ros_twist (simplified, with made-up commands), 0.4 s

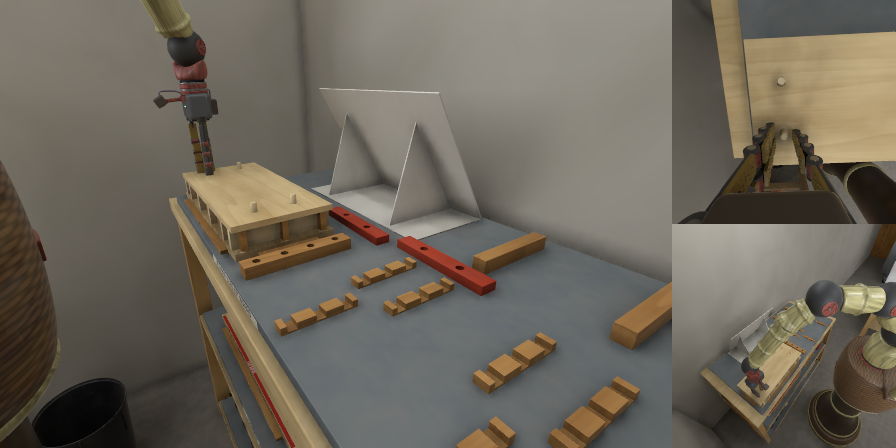R 595 337 106, 0 0 -100, -24 -97 0, 28. Base. Camera 184 -571 321, 64 67 -38, 71 -70 -3

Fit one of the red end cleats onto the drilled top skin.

twist: {linear: {x: 0.009, y: -0.034, z: 0.081}, angular: {x: -0.01, y: 0.01, z: 0.13}}
gripper: {position: 0.028}
cmd_vel: {linear: {x: 0.000, y: 0.000}, angular: {z: 0.000}}
